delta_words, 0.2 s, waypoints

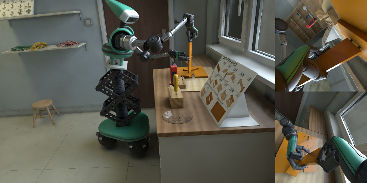R 401 255 1675, 0 100 0, 49 0 87, 0, tips 17 39 106, 19 51 108, 6 44 68, -10 41 61, -21 40 55. L 395 384 1676, 86 0 -50, 50 1 86, 54, tips 14 -11 124, 23 -80 125, 6 -80 126, -10 -43 56, -22 -42 51. Base. Camera 1291, -3 36 93, 100 9 0

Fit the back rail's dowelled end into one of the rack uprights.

R down 19 near 1 tipaway 0t501506497i501495497m500500500r499499500l500500500 L down 4 tipaway 0 close 14t505469494i499515498m499515496r500501500l501500500 B500500500
